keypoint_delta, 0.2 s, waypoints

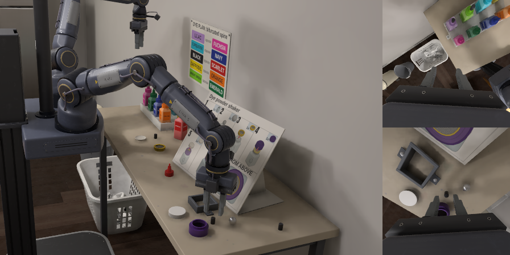R 106 693 1153, 0 100 0, 93 0 -37, 34. L -233 430 2223, 0 100 0, -21 0 -98, 49. Base. Camera 1582, 2 36 93, 100 -6 0

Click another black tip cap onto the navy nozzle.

R501523499500501500500501500 L501500500 B500500500
